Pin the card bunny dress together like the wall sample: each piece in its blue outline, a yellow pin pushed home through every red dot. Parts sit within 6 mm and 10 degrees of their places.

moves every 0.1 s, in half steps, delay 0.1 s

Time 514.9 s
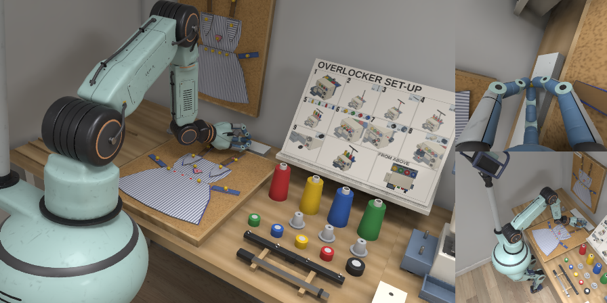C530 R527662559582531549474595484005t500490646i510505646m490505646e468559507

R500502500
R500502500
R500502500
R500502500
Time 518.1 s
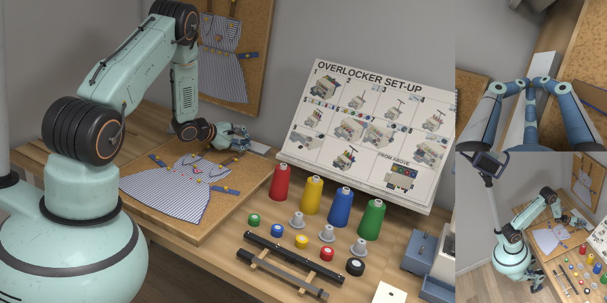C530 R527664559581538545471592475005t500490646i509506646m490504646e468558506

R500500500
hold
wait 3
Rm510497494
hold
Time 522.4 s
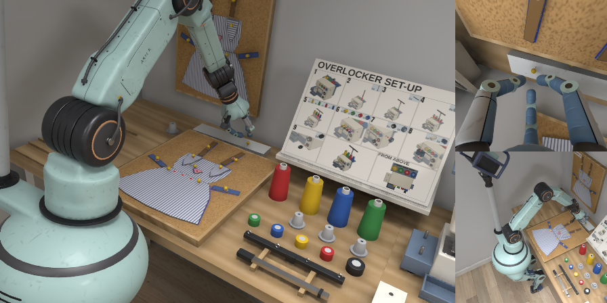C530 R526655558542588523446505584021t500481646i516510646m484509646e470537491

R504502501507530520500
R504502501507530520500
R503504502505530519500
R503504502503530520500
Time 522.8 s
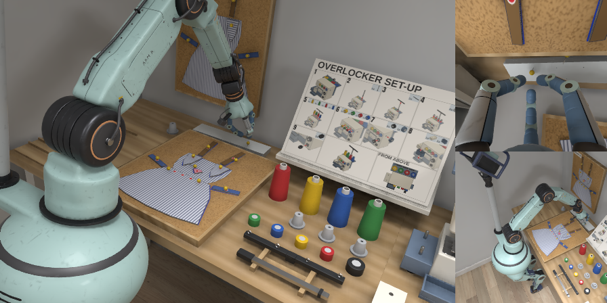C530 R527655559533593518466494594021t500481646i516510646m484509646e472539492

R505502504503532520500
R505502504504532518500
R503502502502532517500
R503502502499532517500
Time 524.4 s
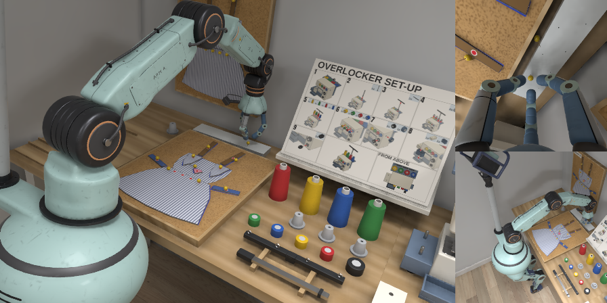C530 R529657560500600500552500586021t500481646i516510646m484509646e483556497

R498512499
R498524499
R500528497
R500524497
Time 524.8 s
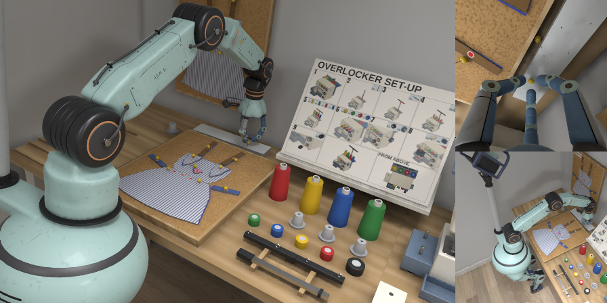C530 R529662560500600500551500586021t500481646i516510646m484509646e484558498

hold
R500504500
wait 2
Rt500504500i496497500m503498500
hold
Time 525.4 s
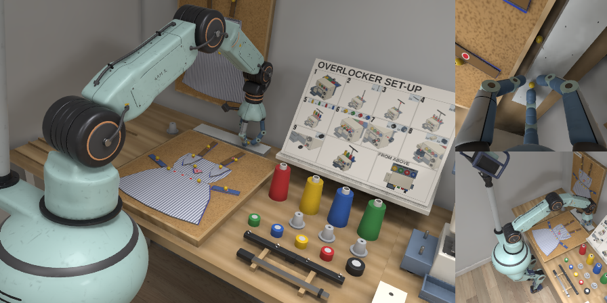C530 R529663560500600500551500586021t500481646i516510646m484509646e484558498

Rm503498500
Rt500504500i496498500m504498500
Rt500504500i496498500m504498500
Ri496498500m504498500
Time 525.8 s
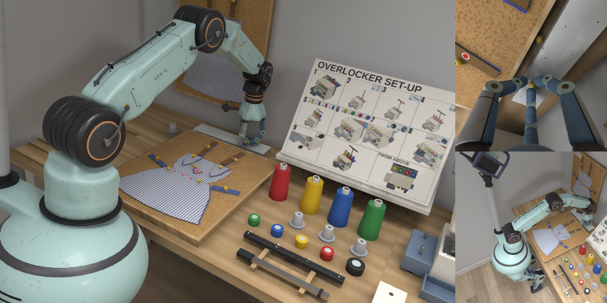C530 R529663560500600500551500586011t500486646i512507647m488507646e484558498

Rt500504500i495497500m504498500
Rt500504501i500500499m499500500
Rm499501500
Rt500501499i495498498m504498498
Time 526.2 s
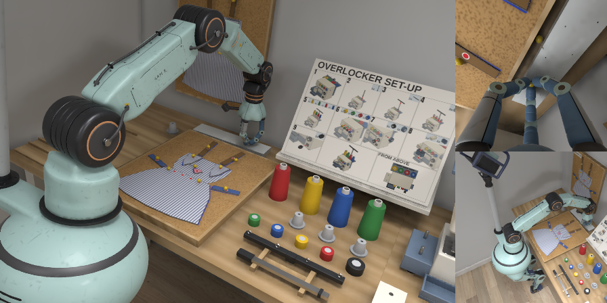C530 R529663560500600500551500586007t500491647i510506647m489506647e484558498

Rt500503497i490495496m510495495
hold
Rt500502498i493497497m507497497
Rt500503499m507498497
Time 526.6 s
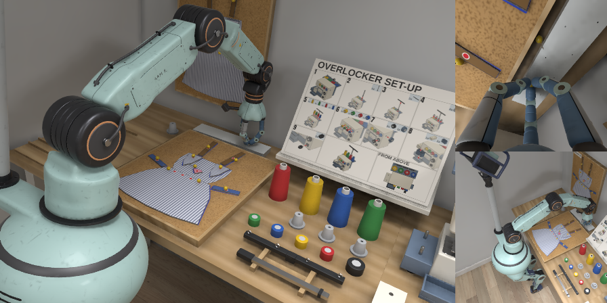C530 R529663560500600500551500586003t500491646i508504646m490504646e484558498

R498504499498502499500t500503499i494498497
hold
R500506500
Ri496497498m504498499
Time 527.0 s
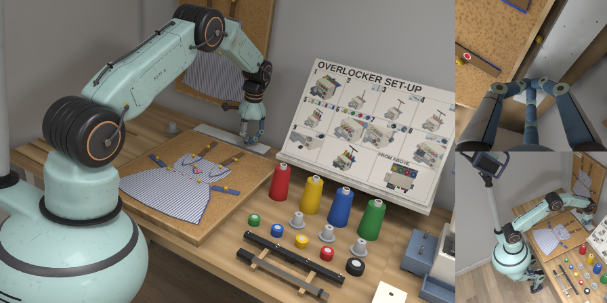C530 R529662560501600500552500585000t500492645i506504646m493504645e484558498

hold
R500500500
hold
Ri495497497m504497497
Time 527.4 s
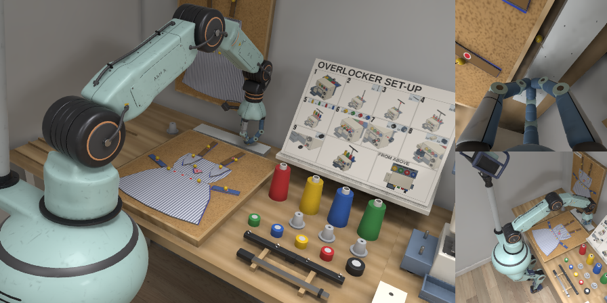C530 R529662560501600500552500585000t500492646i507503646m493504646e484558498

Ri494497497m504497498
R500500500
hold
Rm505497497
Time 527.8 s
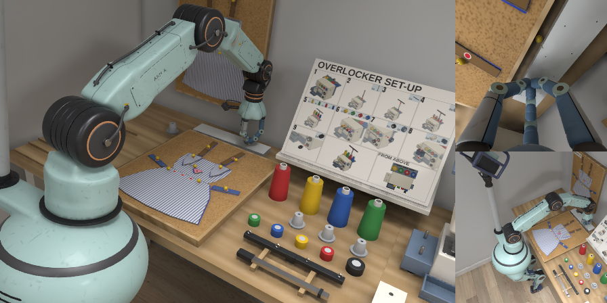C530 R529662560500600500552500585000t500492646i506503646m493503646e484558498

Ri494497497
Ri495497497m505498497
Rt500501500i499500499m502500499
Rt500497501i503502501m498502501
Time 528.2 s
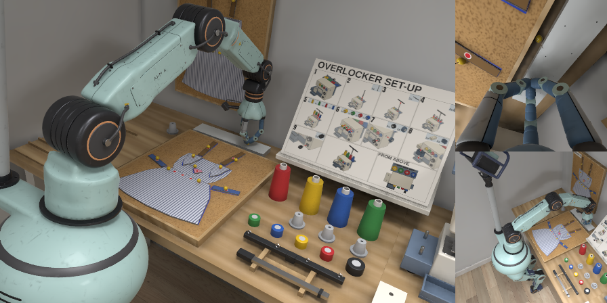C530 R529662560500600500552500585000t500492646i506503646m493503645e484558498

Rt500492501i508505501m493505501
Rm492505501
Rt500494500
hold
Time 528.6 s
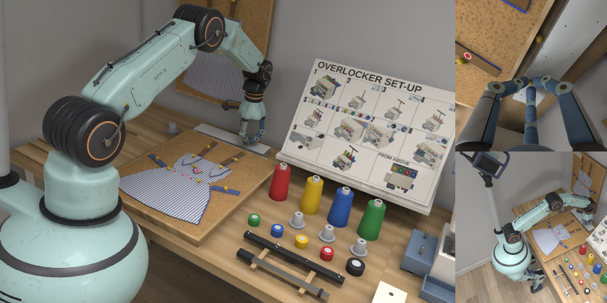C530 R529662560500600500552500585014t500485647i513507647m487507646e484558498

Rm499501500
hold
R500502500
R500508500
R500508500
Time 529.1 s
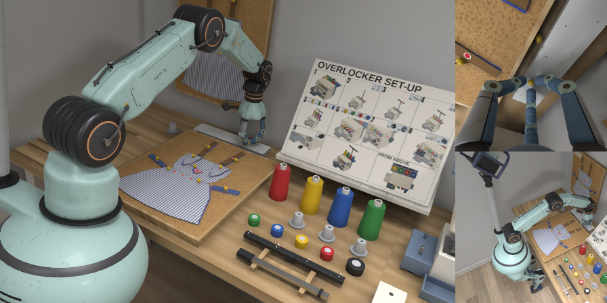C530 R529663560500600500552500585017t500483646i514508647m485509646e484558498

hold
hold
R499502502
hold
hold
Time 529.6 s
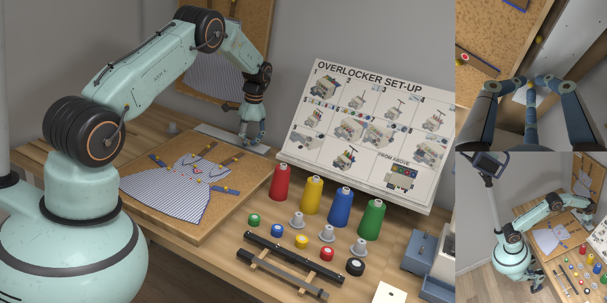C530 R529664560500600500552500585017t500483646i514508647m485509646e484559498

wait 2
Rt500505500i495497500m504498500
hold
Rm504498500
Rt500505500i495497499m504497500
Rt500505500i495497500m504497500
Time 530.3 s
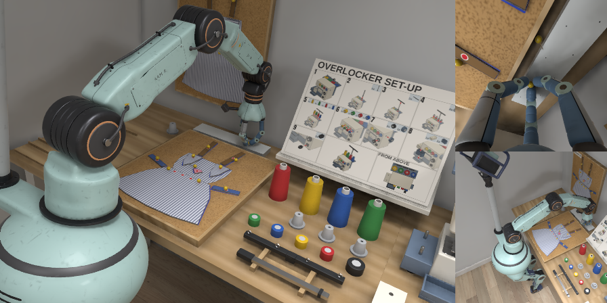C530 R529664560500600500552500585009t500488647i510506647m489507647e484559498

Rt500501499i498499499m502499499
Rt500503497i494497496m506496496
Rt500505496i492495494m508495494
Ri492496495m507496495
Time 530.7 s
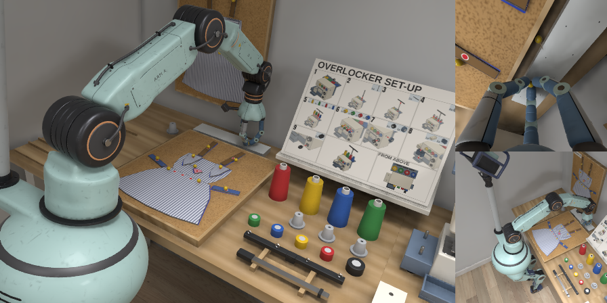C530 R529664560500600500552500585006t500488646i509505647m490506647e484559498

Ri493497496m507496496
hold
hold
Rt500503499i497498498m503498498
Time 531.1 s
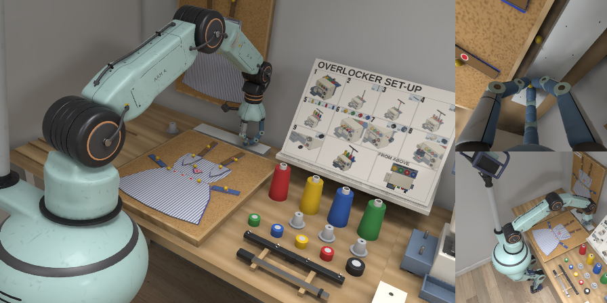C530 R529664560500600500552500585006t500489646i508505646m490506646e484559498

Rt500499500i500499500m501500500
Rt500498500i502501500m498501500
Rt500496500i503502500m497502500
hold
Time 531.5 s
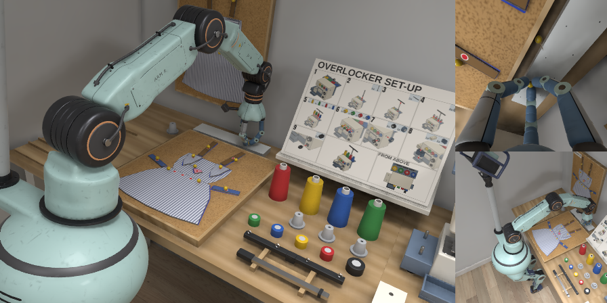C530 R529664560500600500552500585009t500487646i510505647m489507646e484559498

Rt500498500i504502500
Ri503502500
Rt500499500
hold
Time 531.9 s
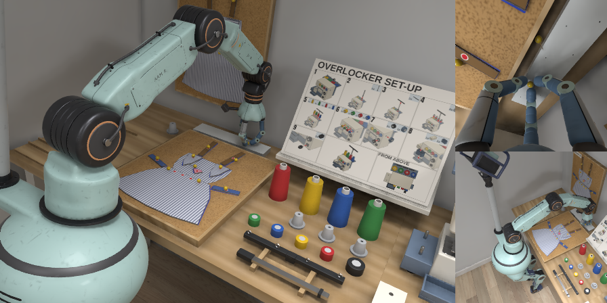C530 R529664560500600500552500585015t500484646i514507646m486508646e484559498

R502500501m499500500
hold
hold
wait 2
R498498499
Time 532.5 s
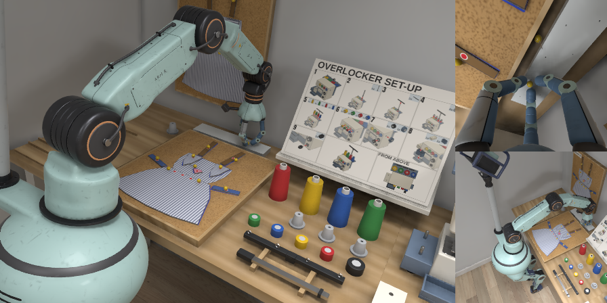C530 R529664560500600500552500585017t500484646i514508646m486508646e484559498

hold
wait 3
Rt500504500i496498500m504498500
hold
Rt500504500i496498500
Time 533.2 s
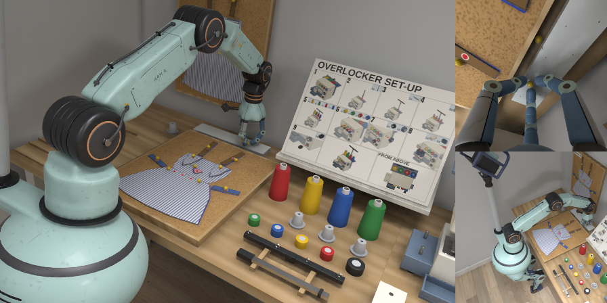C530 R529663560500600500552500585014t500485646i513507646m487507646e484559498

Rt500504500i496498500m504498500
Rt500504500i496498500m504498500
Rt500499500i496498500m499500500
Rt500501499i497499498m503498498
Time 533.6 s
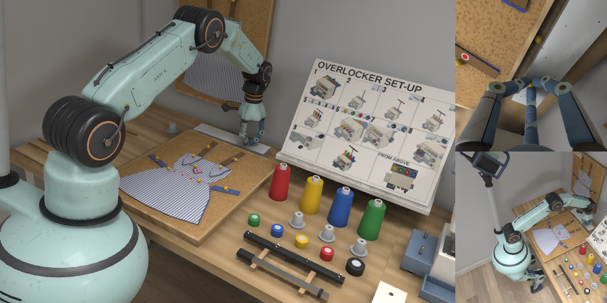C530 R529663560501600500552500585007t500489647i509505647m490506647e484559498

Rt500505497i494496496m507496496
Ri495497496
Rt500504498i497498498m505497497
hold
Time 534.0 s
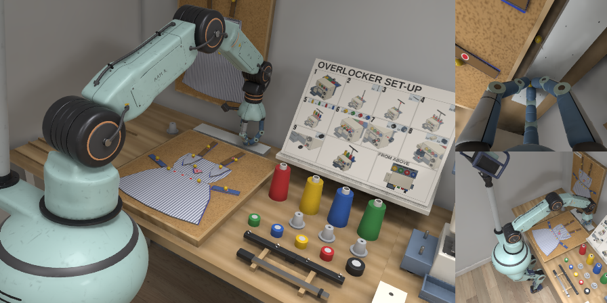C530 R529663560500600500552500585005t500489646i508504646m490506646e484559498

hold
Ri496498498
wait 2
R500498500t500504498m505496497
R500494500
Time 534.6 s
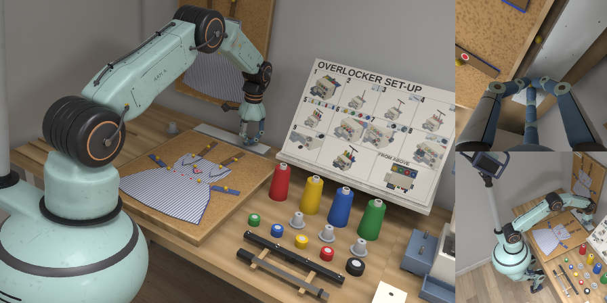C530 R529663560500600500552500585005t500489646i508505646m490506646e484559498

R500486500
R500480500t500505498i495497497
R500476500m505495497
R500476500
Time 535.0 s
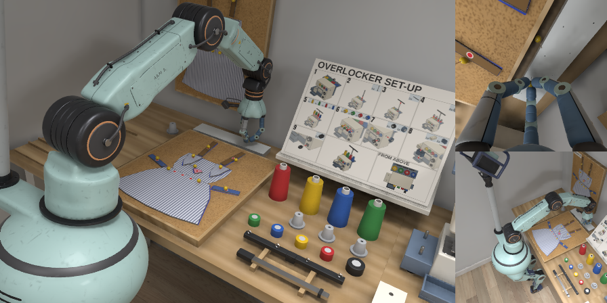C530 R529659560500600500552500585005t500489646i508505646m490506646e483556497

R500482500m506495497
R500490500
hold
hold
